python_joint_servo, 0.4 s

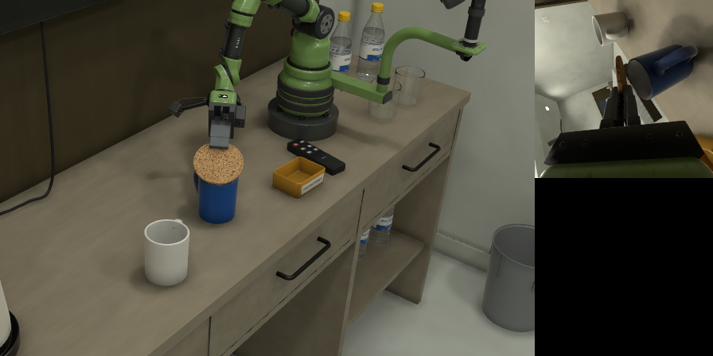R joints 5 53 110 119 59 -93, 434 62 903, 75 49 -45, -38 -25 -89, 5. Camera 1606 911 1704, -73 -45 -52, -56 82 8
arm.servo_j([0.080, 0.933, 1.921, 2.082, 1.030, -1.622])
arm.gripper.move(0.005)

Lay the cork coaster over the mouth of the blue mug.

arm.servo_j([0.075, 0.963, 1.904, 2.094, 1.039, -1.639])
arm.gripper.move(0.000)
